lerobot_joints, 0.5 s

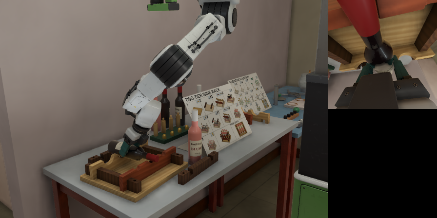R joints -107 75 132 117 -26 -38 131, 605 216 95, 53 5 -85, -10 100 0, 57. Torso joints 601. Base. Camera -352 1036 619, 65 -71 -27, -74 -67 -3
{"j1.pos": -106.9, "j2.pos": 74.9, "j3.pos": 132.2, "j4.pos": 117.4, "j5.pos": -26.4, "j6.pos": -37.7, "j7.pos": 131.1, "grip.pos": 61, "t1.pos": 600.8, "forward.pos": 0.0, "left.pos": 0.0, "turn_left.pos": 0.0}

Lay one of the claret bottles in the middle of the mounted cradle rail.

{"j1.pos": -106.8, "j2.pos": 74.3, "j3.pos": 132.6, "j4.pos": 116.7, "j5.pos": -25.7, "j6.pos": -37.3, "j7.pos": 131.0, "grip.pos": 50, "t1.pos": 600.9, "forward.pos": -0.1, "left.pos": 0.2, "turn_left.pos": 0.0}
